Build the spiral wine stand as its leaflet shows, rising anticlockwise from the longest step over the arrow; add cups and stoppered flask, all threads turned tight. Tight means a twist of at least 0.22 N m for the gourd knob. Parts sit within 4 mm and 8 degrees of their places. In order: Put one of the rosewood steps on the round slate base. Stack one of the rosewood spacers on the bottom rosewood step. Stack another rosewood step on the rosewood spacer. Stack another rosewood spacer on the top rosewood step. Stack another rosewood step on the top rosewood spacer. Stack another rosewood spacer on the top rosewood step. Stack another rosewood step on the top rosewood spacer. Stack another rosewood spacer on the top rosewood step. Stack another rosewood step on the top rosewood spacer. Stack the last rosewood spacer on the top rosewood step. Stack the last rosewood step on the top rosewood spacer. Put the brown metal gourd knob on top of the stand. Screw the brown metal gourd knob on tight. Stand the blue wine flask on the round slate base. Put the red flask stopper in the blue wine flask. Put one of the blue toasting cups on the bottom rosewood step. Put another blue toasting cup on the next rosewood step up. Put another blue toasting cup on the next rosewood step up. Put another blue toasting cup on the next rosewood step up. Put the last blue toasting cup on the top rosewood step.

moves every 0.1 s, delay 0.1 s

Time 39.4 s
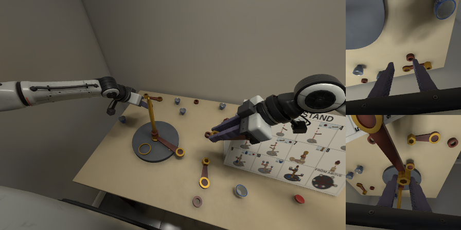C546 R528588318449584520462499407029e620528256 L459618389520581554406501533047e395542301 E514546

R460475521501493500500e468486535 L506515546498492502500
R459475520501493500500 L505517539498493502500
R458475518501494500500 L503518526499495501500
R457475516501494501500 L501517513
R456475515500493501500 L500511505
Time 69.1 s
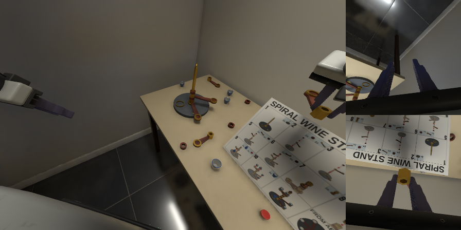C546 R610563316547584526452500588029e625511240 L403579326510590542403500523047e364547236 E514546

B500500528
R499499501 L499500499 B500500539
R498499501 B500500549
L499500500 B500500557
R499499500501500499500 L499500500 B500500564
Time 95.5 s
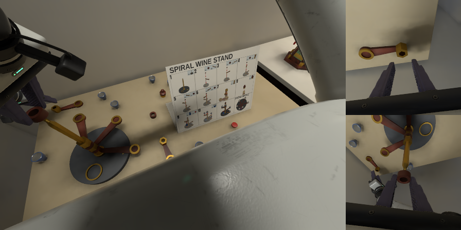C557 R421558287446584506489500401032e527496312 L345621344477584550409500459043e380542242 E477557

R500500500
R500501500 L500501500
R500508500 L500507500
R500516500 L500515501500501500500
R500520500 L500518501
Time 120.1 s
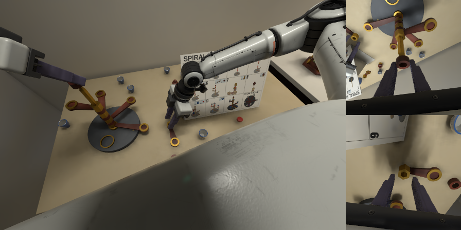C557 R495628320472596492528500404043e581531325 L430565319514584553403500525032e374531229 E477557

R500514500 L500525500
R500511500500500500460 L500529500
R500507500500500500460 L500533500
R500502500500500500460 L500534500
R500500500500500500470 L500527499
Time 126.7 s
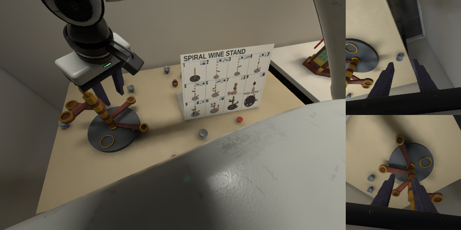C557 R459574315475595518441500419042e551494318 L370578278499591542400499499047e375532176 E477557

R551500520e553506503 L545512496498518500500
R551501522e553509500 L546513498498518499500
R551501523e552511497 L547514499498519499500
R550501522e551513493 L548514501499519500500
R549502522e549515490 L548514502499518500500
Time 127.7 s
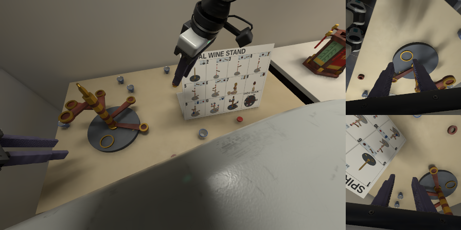C557 R508575336475595517442500419042e599507312 L422593277523593528423500564047e370536194 E477557

L546515502499518501500e498507542
L546514502499518501500
L547514501499518501500
L547514501500518500500
L546514501500518500500
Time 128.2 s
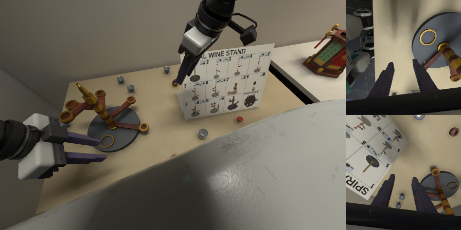C557 R508574336476596517441500419042e599506312 L448600278529594517450500587047e372542221 E477557

L546514501500518501500
L546515501500518501500
L546515502500518501500e528509549
L546514502500518501500
L545514501500518500500
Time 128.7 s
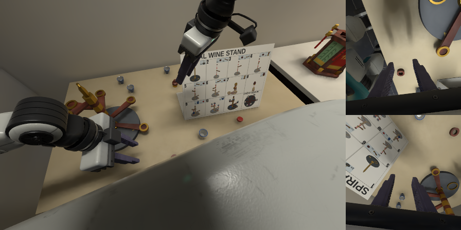C557 R508574336476596517441500419042e599506312 L474609279531595505484500599047e386548249 E477557

L545516501500518500500
R500500500 L545517501500518501500
L543518501501517501500
L538519502501515500500
L525520501501510500500
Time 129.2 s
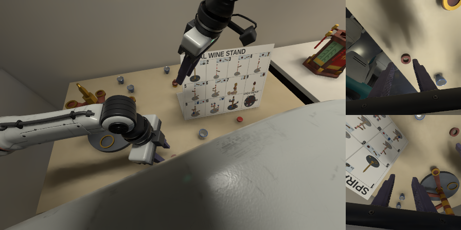C557 R508575336476596517441500419042e599506312 L500620280529596494520500598047e407555267 E477557

L513517501501505500500
L504510500
hold
L500500500
hold
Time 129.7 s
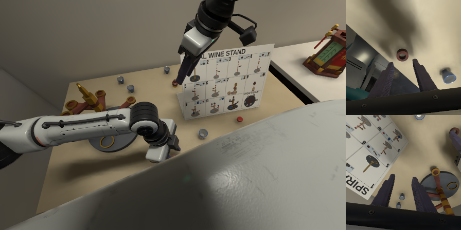C557 R509575336476596517441500419042e599507312 L503625281528596493525500597047e411558268 E477557

L500501500
L500508500
L499515500
L499517500
L500517500
L500515500500501500500
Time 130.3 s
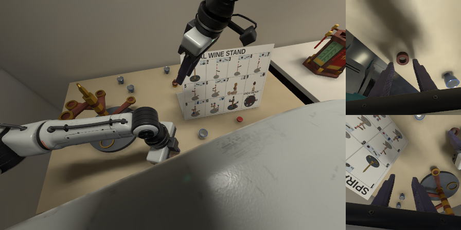C557 R509575336476596517441500419042e599507312 L503632281528596493525500597047e411561267 E477557

L500511500
L500506500
hold
hold
L500499500500500500460
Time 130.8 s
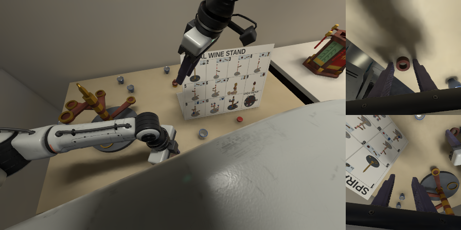C557 R509575336476596517441500419042e599507312 L503635280528596493526500597047e412563266 E477557

L500500500500500500460
L500501500500500500460
hold
L500500501500500500467
hold
L500500500
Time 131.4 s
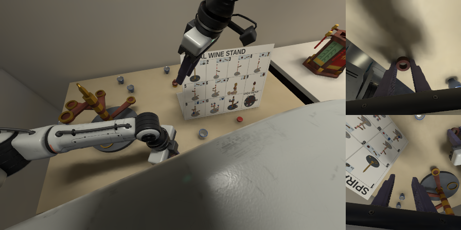C557 R509575336476596517441500419042e599507312 L503635281528596492526500597033e412563266 E477557

hold
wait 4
L499489502500499500500
L499477506500497500500e497486505
L497470514500493500500e496483505
L495467522500489500500e495482504
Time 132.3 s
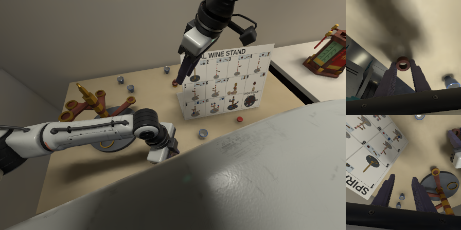C557 R509574336476596517441500419042e599507312 L502627284529596495520500598033e410558267 E477557

L494466527499487500500
L493466530499485500500
L493468532500484500500
L492470532501484500500
L492471531500485500500
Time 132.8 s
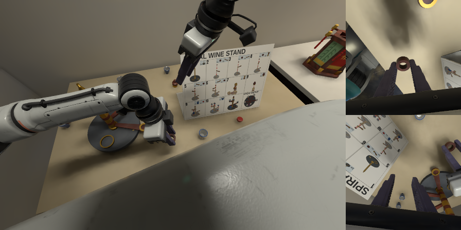C557 R509575336476596517441500419042e599507312 L499610298530596501495500600033e409549270 E477557

L493472530500486500500
L495477525500488500500
L496483519500490500500
L497491511
L499497503501499500500
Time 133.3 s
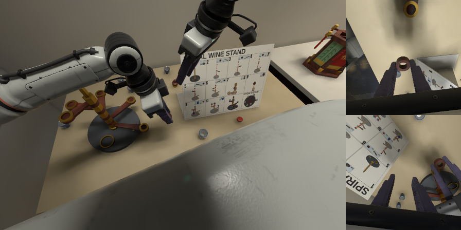C557 R509575336476596517441500419042e599507312 L495597312529596508472501596033e410543271 E477557

L500500500
hold
hold
B500500508
B500500521
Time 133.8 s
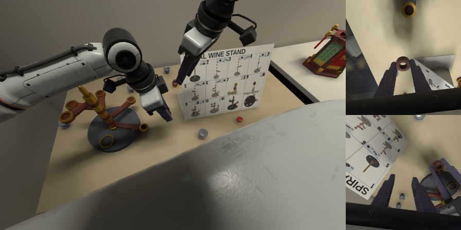C557 R508575336476596517441500419042e598507312 L495597312529595508472500596033e410543271 E477557

R499500500 B500500536
L499500500 B500500549
R499500500 L499500500500499500500 B500500559
R499500500 B500500566
B500500569
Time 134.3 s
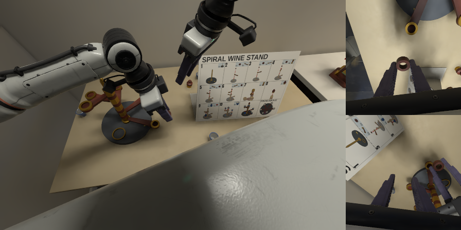C557 R508575336476596517441500419042e596506314 L495597312528595509471500596033e409543269 E477557

B500500569
B500500566
B500500560
B500500550
B500500538
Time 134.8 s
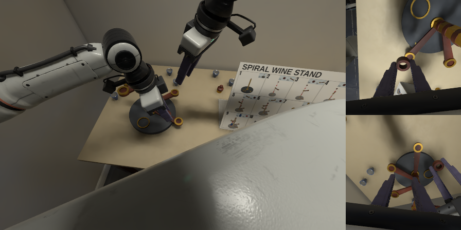C557 R508575336476596517441500419042e597506314 L495597312529595509471500596033e409543270 E477557

B500500524
R501500500 B500500510
R502500500 L501500500
hold
hold
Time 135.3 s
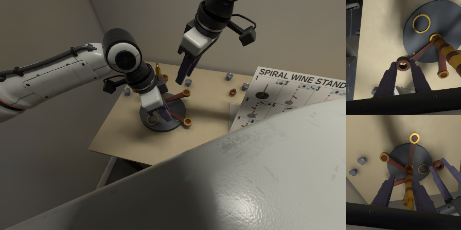C557 R509575336476596517441500419042e599507312 L495597312528596509471500596033e410543271 E477557

L500500500500501500500
hold
hold
R515500507499500499500 L499487505
R530500515 L497473510
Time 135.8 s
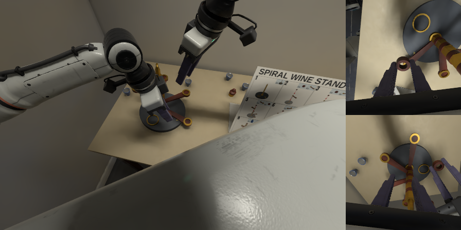C557 R511575337477596517441500419042e601508311 L495595313529595509472500596033e411542272 E477557

R541500520499499498500 L497463514
R547501522498499497500 L497458516500499500500
R548501523498499497500e523514483 L495455518
R548500523498499497500e519513485 L495456519
R549500523499499497500e516512486 L495457521
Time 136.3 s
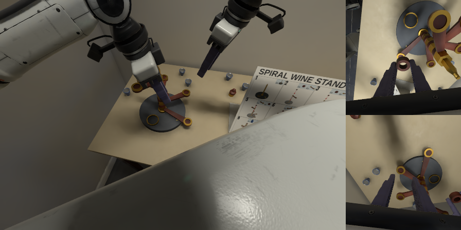C557 R533575348480597514443500418042e614517303 L493574321529595508471500596033e415529274 E477557

R549502523499500497500 L494459523
R549503522499500497500 L494466525500499500500
R550504520498499496500 L493475527
R551507518498499496500 L493488529
R551511516499500497500 L493499528501499501500
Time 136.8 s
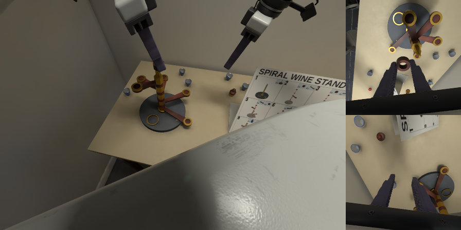C557 R561576360484598510444499417042e620523297 L489556334529595508471501596033e425519277 E477557

R551514513499500497500 L494507521
R550516511498499496500 L497510513
R549518508499499496500 L498508506
R550521505499499497500
R549524502499500497500 L500500500
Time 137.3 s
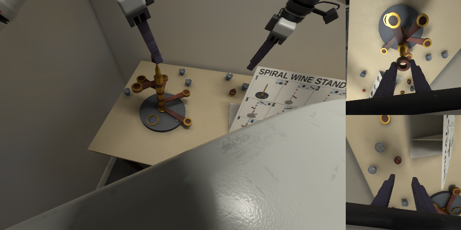C557 R589585366489599507446500416042e624529292 L487559342528596509470500595033e429520278 E477557

R548526500499500496500
R547526499499499496500
R546526499498499497500
R547527498498500497500
R547528499499500497500
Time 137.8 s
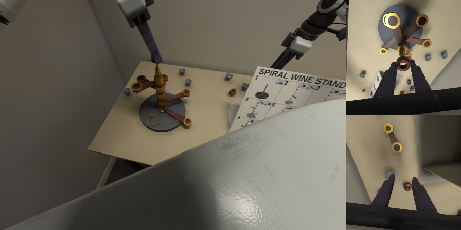C557 R615599367494600503447499415042e625532290 L487559342528596509470500595033e429520278 E477557

R546528499499499497500
R545529498499499497500
R542530499499499497500
R538529499500499497500
R526525500500500497500
